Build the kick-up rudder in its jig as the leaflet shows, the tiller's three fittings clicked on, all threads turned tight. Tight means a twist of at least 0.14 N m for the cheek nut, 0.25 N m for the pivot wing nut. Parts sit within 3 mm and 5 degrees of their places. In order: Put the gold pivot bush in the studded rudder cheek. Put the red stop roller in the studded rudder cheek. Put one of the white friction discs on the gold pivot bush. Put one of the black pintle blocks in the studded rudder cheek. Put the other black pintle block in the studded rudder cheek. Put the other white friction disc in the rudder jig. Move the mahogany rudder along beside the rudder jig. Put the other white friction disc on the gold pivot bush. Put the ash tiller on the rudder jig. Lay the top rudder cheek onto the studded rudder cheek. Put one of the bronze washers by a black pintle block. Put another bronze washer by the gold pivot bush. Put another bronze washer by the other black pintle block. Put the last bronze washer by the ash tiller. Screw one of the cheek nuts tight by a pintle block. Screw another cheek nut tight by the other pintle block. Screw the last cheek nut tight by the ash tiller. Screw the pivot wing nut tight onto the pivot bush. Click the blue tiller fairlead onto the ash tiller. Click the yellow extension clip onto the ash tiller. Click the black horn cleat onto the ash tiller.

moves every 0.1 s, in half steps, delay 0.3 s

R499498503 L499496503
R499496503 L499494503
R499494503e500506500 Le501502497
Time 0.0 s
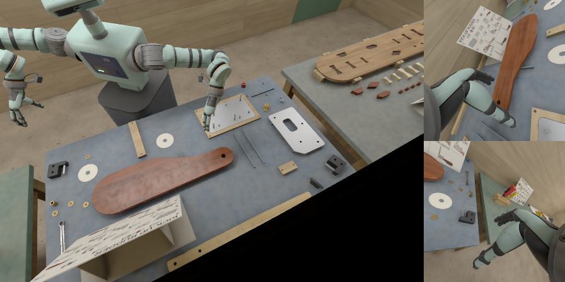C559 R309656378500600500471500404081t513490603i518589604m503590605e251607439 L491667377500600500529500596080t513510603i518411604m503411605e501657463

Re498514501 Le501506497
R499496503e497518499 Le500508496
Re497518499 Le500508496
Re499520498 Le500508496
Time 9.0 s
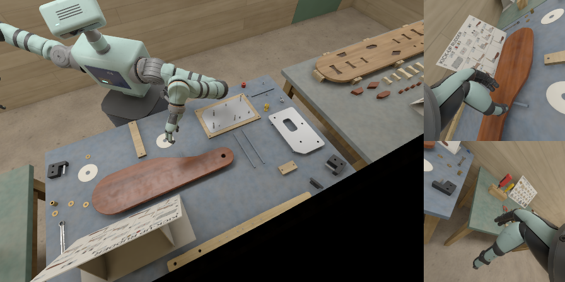C559 R259664383500600500491500400081t513490603i518589604m503590605e245623479 L449673358501600501530499595038t513487605i520437606m505436605e502668421

L403508461t500501500i500499500m500499500
L406510464499504503500e464398426
L424508469497502503500e460438432
L439502473e463508429
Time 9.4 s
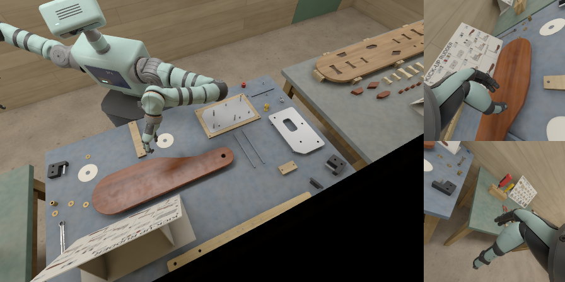C559 R259664383500600500490500400081t513490603i518589604m503590605e245623479 L428675349501600501531499595030t513482604i520440605m505439605e499649404

L440502475
L427506470
L413508463
L403508461498502501500
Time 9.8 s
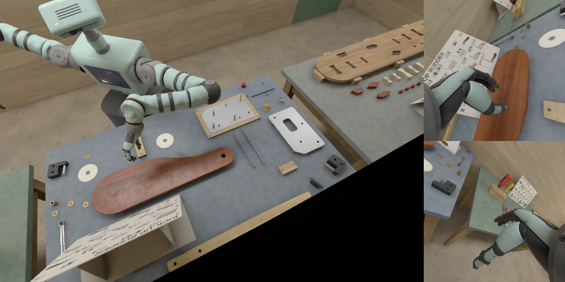C559 R259664383500600500491500400081t513490603i518589604m503590605e245623479 L411677341500600500532500595034t513484604i520438605m505437605e490646388

L401508462
L404510463498502501500
L408510463
L407508461499502503500e402532459
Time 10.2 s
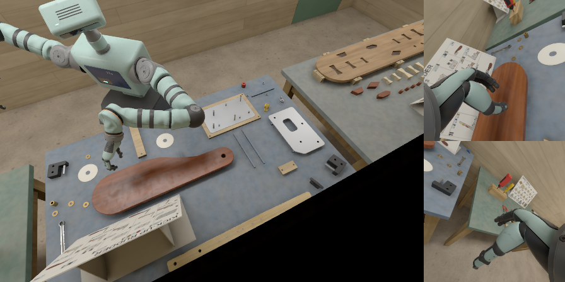C559 R259664383500600500491500400081t513490603i518589604m503590605e245623479 L392680333501600500533499595034t513484604i520438605m505437605e470656368

L407510461e400530469
L407512461
L407510459
L407510459
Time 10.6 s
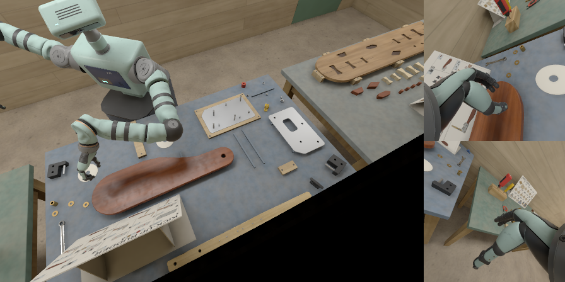C559 R259664383500600500490500400081t513490603i518589604m503590605e245622479 L368682322501600501534499594034t513484604i520438605m505437605e449661358

L407510461496502502500
L409510460
L411512459499502503500
L415520462
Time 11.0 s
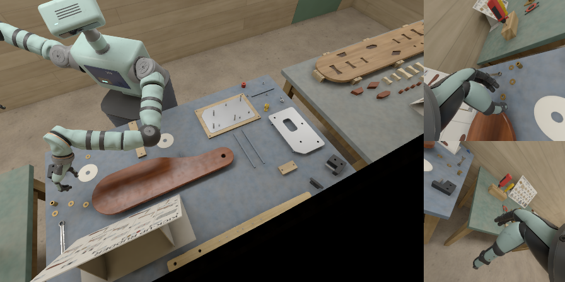C559 R258664383500600500490500400081t513490603i518589604m503590605e245622479 L349685314501600501535499594034t513484604i520438605m505437605e427662355

L425530466
L452540478
L479542488
L496528495
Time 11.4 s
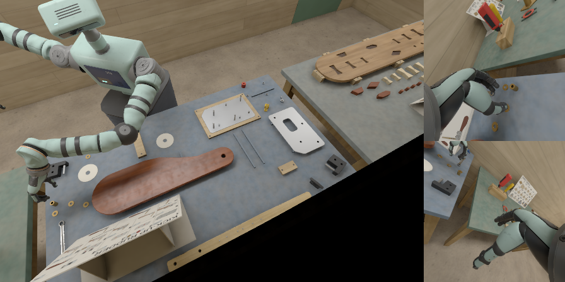C559 R258664383500600500490500400081t513490603i518589604m503590605e245622480 L330690306501600501536498593034t513484604i520438605m505437605e405660358

L504510498
hold
hold
L503498501
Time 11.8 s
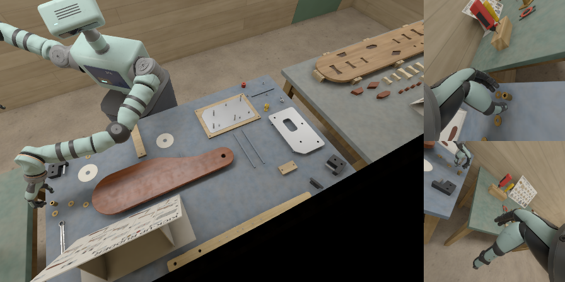C559 R259664383500600500491500400081t513490603i518589604m503590605e245622480 L326696304500600500536500593034t513484604i520438605m505437605e401662360

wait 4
L503496503
L506494504
L506494504
hold
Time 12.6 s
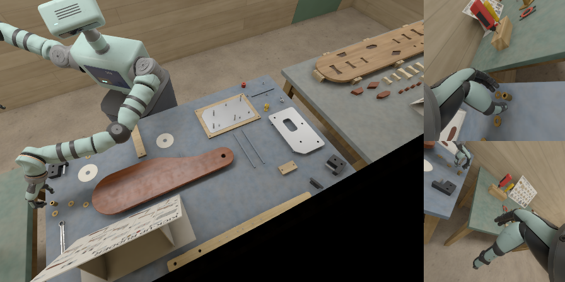C559 R258664383500600500491500400081t513490603i518589604m503590605e245622480 L326696304500600500535500593034t513484604i520438605m505437605e401662360

hold
L501508493
L498520486
L496526486498500501500
L499528492
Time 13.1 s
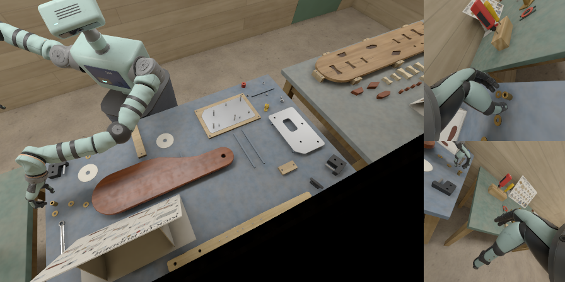C559 R259664383500600500491500400081t513490603i518589604m503590605e245622480 L327696304500600500536500593034t513484604i520438605m505437605e401662360

L501524497
L503518503
L503514503
L503512503
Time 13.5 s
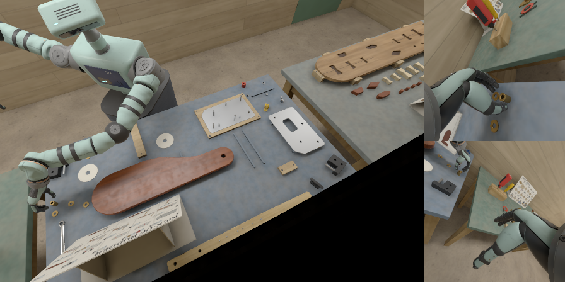C559 R258664383500600500491500400081t513490603i518589604m503590605e245622480 L326703301500600500535500594034t513484604i520438605m505437605e399664361

L503506503
hold
hold
Lt500498500i500502500m500502500
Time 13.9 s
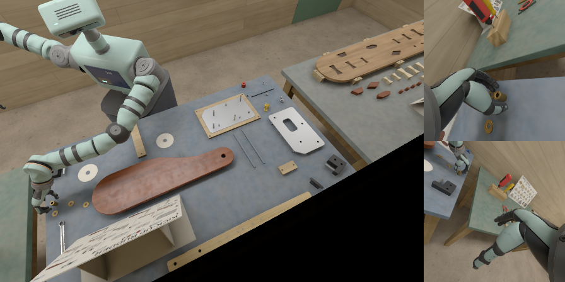C559 R258664383500600500491500400081t513490603i518589604m503590605e245622480 L326706301500600500535500594034t513484604i520438605m505437605e399666361

Lt500495500i500504500m500504500
hold
Lt500496500i500504500m500504500
Lt500497500i500504500m500504500
Lt500497500i500504500m500504500
Lt500497500i500504500m500504500
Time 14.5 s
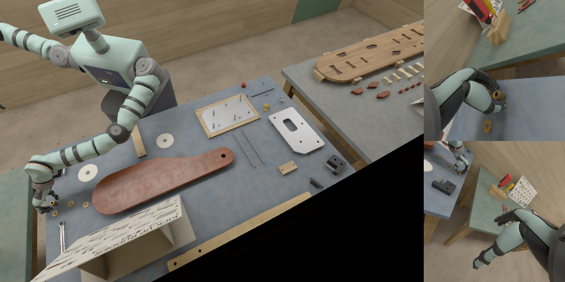C559 R258664383500600500491500400081t513490603i518589604m503590605e245622480 L326706301500600500535500594025t513479604i520442605m505441605e399666361

Lt500496500i500504500m500504500
Li500504500m500504500
Lt500496500i500504500m500504500
Lt500496500i500504500m500504500
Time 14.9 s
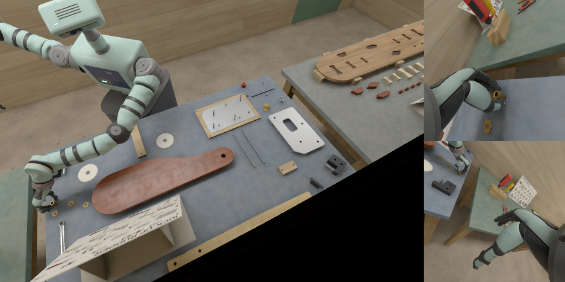C559 R258664383500600500491500400081t513490603i518589604m503590605e245622480 L326706301500600500535500594016t513476604i520447605m505447605e399666361

Lt500501500i500499500m500502500
Lt500497499i500501499
Lt500492498i499503499m500502499
L503496503t501490497i499504499m500503498
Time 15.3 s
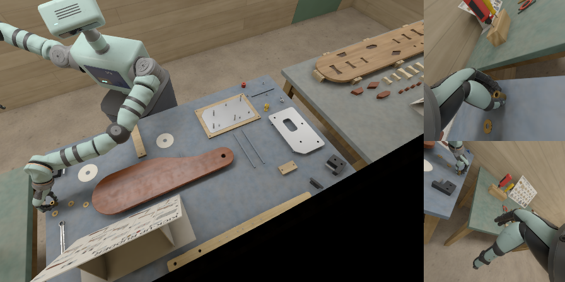C559 R258664383500600500491500400081t513490603i518589604m503590605e245622480 L326706301500600500535500594014t513475605i520449605m505449605e399666361

L503488503t500493498m500502498
L503480501t500493498i500504499m500504498
L503476501i500505499
L503476503
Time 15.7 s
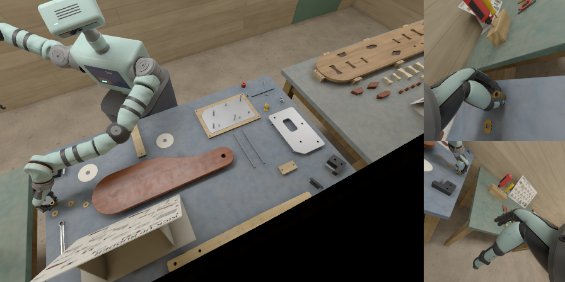C559 R258664383500600500491500400081t513490603i518589604m503590605e245622480 L326706301500600500535500594011t513473604i520449605m505449605e399665361

L503484503t501493498
L502488504t501492498
L502476504
L503458503
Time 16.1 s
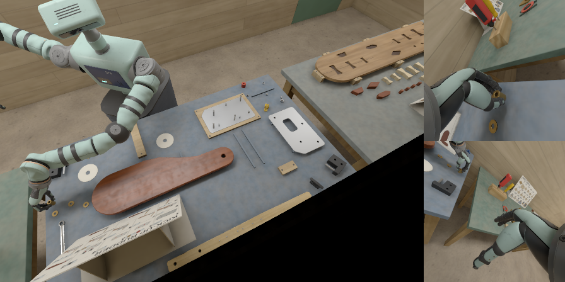C559 R258664383500600500491500400081t513490603i518589604m503590605e245622480 L326702301500600500535500594011t513473604i520450605m505449605e399664361

L503452503
L503456503t501491498m500505499
L503472503i499505498
hold
